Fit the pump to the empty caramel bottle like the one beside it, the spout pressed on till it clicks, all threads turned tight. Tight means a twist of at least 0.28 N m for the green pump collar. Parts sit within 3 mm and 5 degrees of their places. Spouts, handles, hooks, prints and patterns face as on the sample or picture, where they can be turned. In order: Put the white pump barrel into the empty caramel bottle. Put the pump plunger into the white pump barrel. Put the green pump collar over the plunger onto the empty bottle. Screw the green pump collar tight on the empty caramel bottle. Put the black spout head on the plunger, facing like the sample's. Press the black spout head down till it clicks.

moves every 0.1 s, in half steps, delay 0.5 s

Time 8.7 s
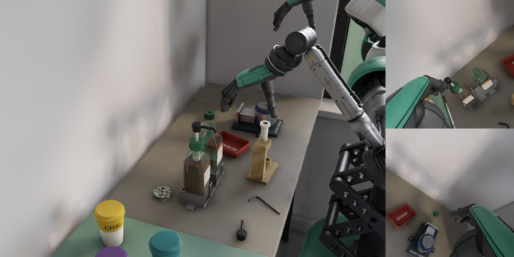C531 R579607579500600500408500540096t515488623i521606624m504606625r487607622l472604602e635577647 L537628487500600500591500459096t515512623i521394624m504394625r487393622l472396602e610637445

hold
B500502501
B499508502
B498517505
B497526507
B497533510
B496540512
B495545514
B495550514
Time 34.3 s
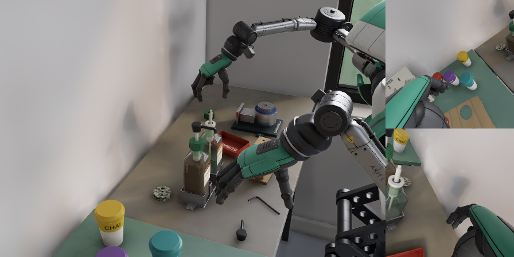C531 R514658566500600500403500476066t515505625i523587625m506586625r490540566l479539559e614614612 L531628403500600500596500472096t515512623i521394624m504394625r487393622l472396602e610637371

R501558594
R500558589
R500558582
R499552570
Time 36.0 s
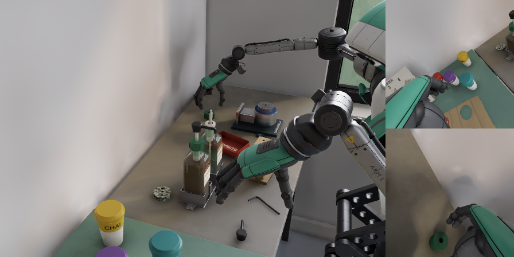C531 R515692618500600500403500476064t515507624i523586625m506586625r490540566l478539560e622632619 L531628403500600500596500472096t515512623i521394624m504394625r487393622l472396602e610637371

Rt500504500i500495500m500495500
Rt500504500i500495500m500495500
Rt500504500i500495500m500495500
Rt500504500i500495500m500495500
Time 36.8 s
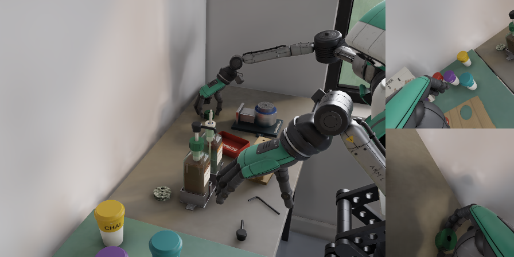C531 R513702618500600500403500476043t515516624i523574625m506575625r490540566l478539560e619634618 L531628403500600500596500472096t515512623i521394624m504394625r487393622l472396602e610637371

R500496500t500508499i500496499m500497499r500500499l500500499
R501486497500498500500t501516497i499493499m500495498r500500497l501500497
R500470490500496500500t501517496i499492498m500493497
R501452470500490500500t501517496i499491498m500492497r500500497
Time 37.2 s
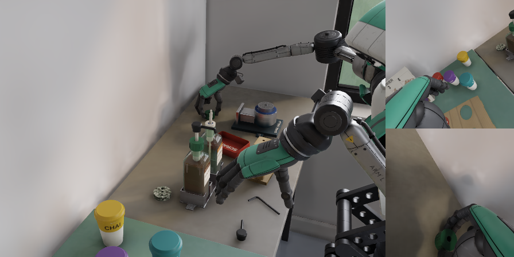C531 R513702618500600500403500476034t515520625i524569626m506568626r490540566l478539560e619634618 L531628403500600500596500472096t515512623i521394624m504394625r487393622l472396602e610637371

R500438450500484500500i499490497m500491497r500500497l501501497
R501432430500478500500t501517496
R500430418500474500500r500500497
R501430412500472500500t502518496i499491498r500500497l500500498e488472493
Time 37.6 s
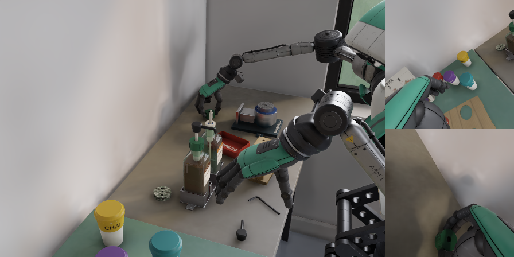C531 R514700618500600500403500475032t515521625i524568626m506568626r490540564l479539558e619634618 L531628403500600500596500472096t515512623i521394624m504394625r487393622l472396602e610637371

R500432411500470500500t502519496m500491497l500500498
R500434411499470498500r500501497l500500498
R499436409499470498500i498490498l500501498
R499436409498468501500
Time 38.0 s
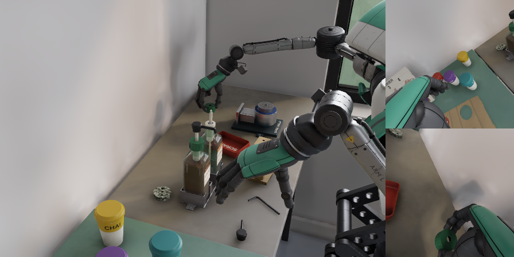C531 R514688606500600500407500464031t515521624i524568625m506567625r490540561l479540555e620631618 L531628403500600500596500472096t515512623i521394624m504394625r487393622l472396602e610637371

R502438410498468501500e469476480
R502438410500468500500i499490497r499501499l500501499
R501438408500468500500
R499440406499468498500
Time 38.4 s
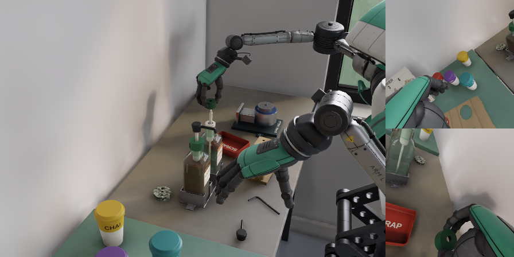C531 R513674588500600501416500445031t515522624i524568625m506567625r490540558l479540552e616626616 L531628403500600500596500472096t515512623i521394624m504394625r487393622l472396602e610637371

R499442406499468498500r500502499
R499442406500468500500e454472454
R499442406500470500500e456472450
R501444405500472500500e456474445
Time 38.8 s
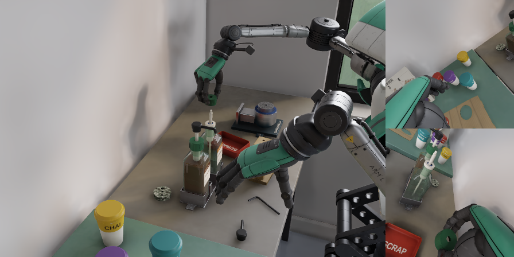C531 R513661569499600501431500427031t515521624i524568626m506567625r490541556l478541551e610621612 L531628403500600500596500472096t515512623i521394624m504394625r487393622l472396602e610637371

R501448405500474500500e459478443
R499454413498476501500e465476444
R499462423498480501500e470484448
R500476440500486500500e475488456
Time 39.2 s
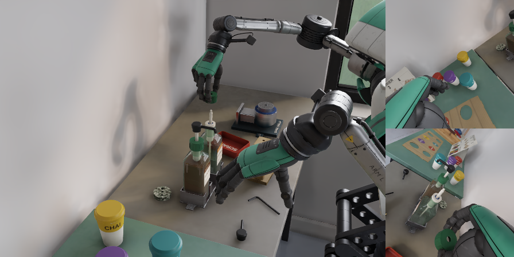C531 R513647547500600500452500412031t515521624i524567625m506567625r490543555l478542550e598615601 L531628403500600500596500472096t515512623i521394624m504394625r487393622l472396602e610637371

R502490453500490500500
R500498476
R500498493
hold
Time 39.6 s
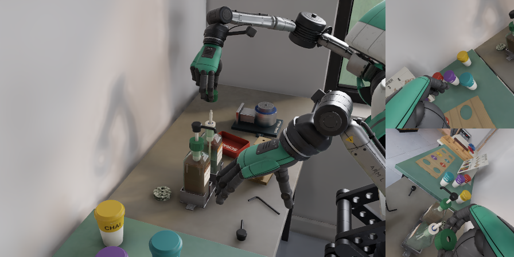C531 R513638528499600500468500405031t515521624i524567625m506567625r490543555l478542550e590611590 L531628403500600500596500472096t515512623i521394624m504394625r487393622l472396602e610637371

hold
R500514500
R501530497499500498500
R501542497
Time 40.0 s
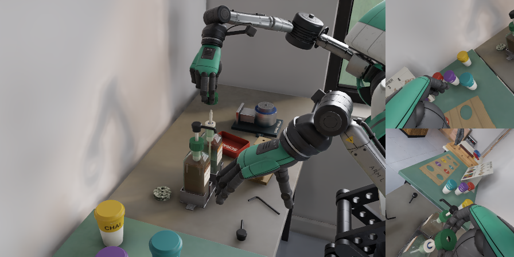C531 R513636522499600500472500404031t515521624i524567625m506567625r490543555l478542550e588610586 L531628403500600500596500472096t515512623i521394624m504394625r487393622l472396602e610637371

R501544497
R502544499
R502544499
R500544500e500514507
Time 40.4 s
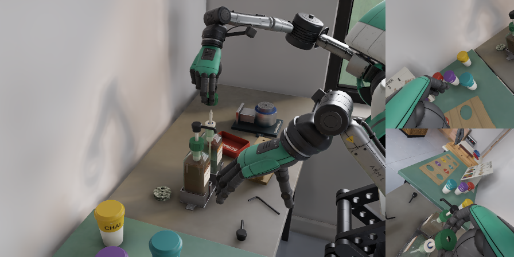C531 R513638522499600500472500404031t515521624i524567625m506567625r490543555l478542550e588610586 L531628403500600500596500472096t515512623i521394624m504394625r487393622l472396602e610637371

R498544501
R498536501
R500530500
R500516500
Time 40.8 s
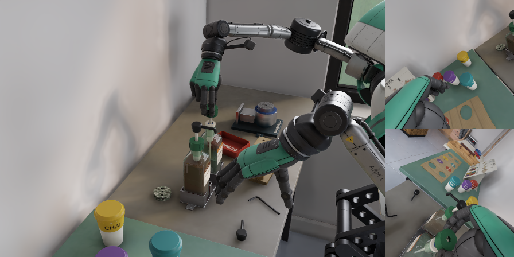C531 R513647521500600499472499404031t515521624i524567625m506567625r490543555l478542550e587615588 L531628403500600500596500472096t515512623i521394624m504394625r487393622l472396602e610637371

hold
R501504502502500499500
hold
hold
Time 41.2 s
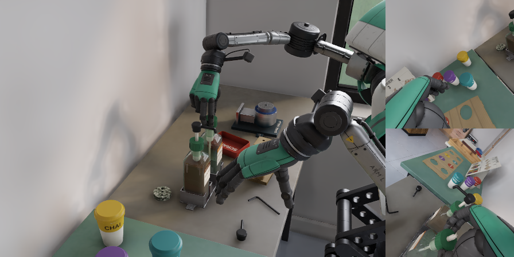C531 R512656521500600499472499404031t515521624i524567625m506567625r490543555l478542550e587618589 L531628403500600500596500472096t515512623i521394624m504394625r487393622l472396602e610637371

R500502500500516500500t503523494i498489497m499490496
R500504500500536500500t503529491i498486496m499487495
R500504500500566500500t504530491i498485496e528462527
R500504500502590499500e538428520 Le499498498
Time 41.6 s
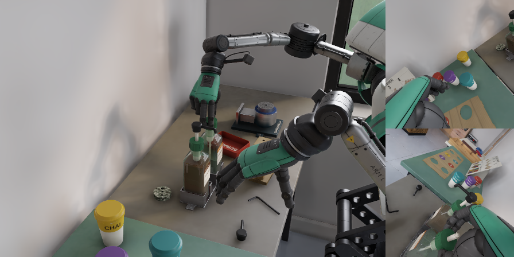C531 R512657521500600500472500404031t515521624i524567625m506567625r490543555l478542550e587619589 L531628403500600500596500472096t515512623i521394624m504394625r487393622l472396602e610637371

R503504501500602500500m500486495
R503504501500602500500i497485495e528408477
R500504500499600498500
R500504500502602499500e508420434
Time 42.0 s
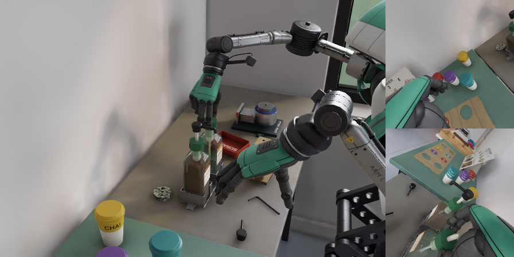C531 R512657521500600500456500410030t515522624i524567625m506567625r490543555l478542550e589618591 L531628403500600500596500472096t515512623i521394624m504394625r487393622l472396602e610637371

R500504500502606499500
R501504502503610501500
R501504502503612501500e467492416
R501504502503614501500
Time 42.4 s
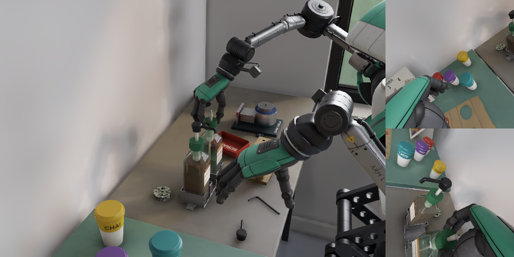C531 R512657522500600500409500459030t515522624i524567625m506567625r490543555l478542550e596602592 L531628403500600500596500472096t515512623i521394624m504394625r487393622l472396602e610637371

R501504502502616499500
R500504500502614499500e450548415
R502504499502606499500e444578434
R500504500502590499500e453584448
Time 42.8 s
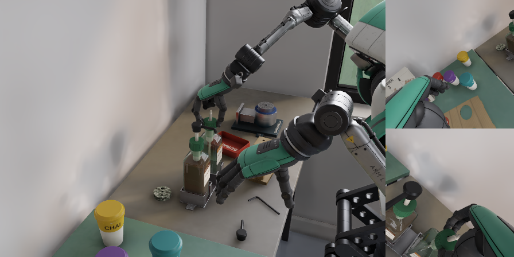C531 R512657522500600499405500532030t516522624i524567625m506567625r490543555l478542550e595589577 L531628403500600500596500472096t515512623i521394624m504394625r487393622l472396602e610637371

R501504502502564499500t502530490m500487495e466568460
R503504501502532499500
hold
hold
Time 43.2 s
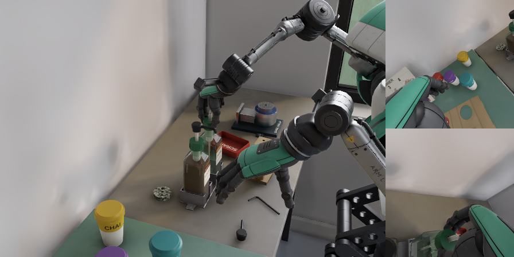C531 R512657522500600499457501590030t516522625i524567625m506566625r490543555l478542550e586594561 L531627403499600500596500472096t515512623i521394624m504394625r487393622l472396602e610637371

hold
hold
R500500500
hold
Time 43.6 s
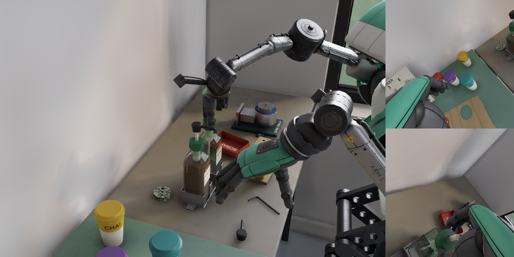C531 R513657522500600499493501600030t516522624i524567625m506567625r490543555l478542550e579607553 L531628403500600500596500472096t515512623i521394624m504394625r487393622l472396602e610637371

hold
hold
R500500500
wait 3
R500502500500496500500t501523494i499489497m499490497
R501502497500492500500t500508499i500496499m500497499e497508509
R501502497500488500500t500499500i500501500m500501500e497508514
R501500497500484500500t500499500
R501500497500468500500t500498500i499502500m500502500e501502533
R501498497498450501500t500498500i500502500m500502500
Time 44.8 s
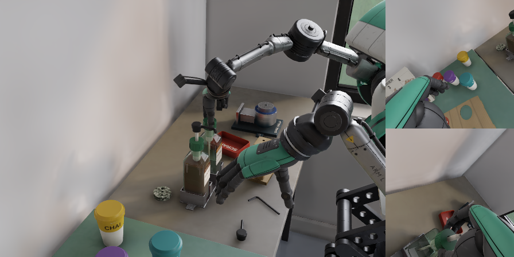C531 R513657522500600500493500600030t516522624i524567625m506567625r490543555l478542550e579607553 L531628403500600500596500472096t515512623i521394624m504394625r487393622l472396602e610637371

R502498499498426501500t499495500i500506500m500507500r500499501l500499501
R502496499498406501500t499497500i500506500m500507500r500499502l501497503
R503498501500396500500t499499500i500504500m500505500r500498506l500499504
R503498501500396500500t499501500r500499504l500499503
